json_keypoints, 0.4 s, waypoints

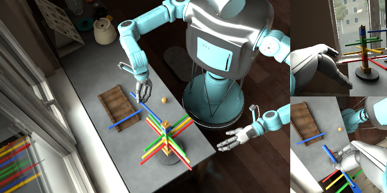R 614 -129 1008, 72 14 -67, -69 17 -70, 7, tips 15 36 124, 23 59 125, 6 58 125. L 527 268 895, 40 -64 -65, -87 -4 -49, 96, tips 15 12 123, 21 -106 124, 4 -106 125. Base. Camera 1021 340 2094, -35 -37 -86, -58 80 -11
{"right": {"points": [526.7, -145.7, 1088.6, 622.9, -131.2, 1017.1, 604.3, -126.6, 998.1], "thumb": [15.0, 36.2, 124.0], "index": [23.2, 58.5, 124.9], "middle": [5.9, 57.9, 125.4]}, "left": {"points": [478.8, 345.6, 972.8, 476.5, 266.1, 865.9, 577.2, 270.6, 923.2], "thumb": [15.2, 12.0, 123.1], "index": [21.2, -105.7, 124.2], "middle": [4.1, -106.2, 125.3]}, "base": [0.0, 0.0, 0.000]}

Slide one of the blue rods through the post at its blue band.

{"right": {"points": [528.0, -134.3, 1087.1, 621.9, -119.3, 1013.1, 608.1, -116.0, 999.0], "thumb": [16.2, 47.6, 119.9], "index": [22.7, 54.5, 123.4], "middle": [6.0, 51.8, 122.6]}, "left": {"thumb": [15.1, 11.9, 123.1], "index": [21.2, -105.6, 124.3], "middle": [4.1, -106.1, 125.3]}, "base": [0.0, -0.1, 0.000]}
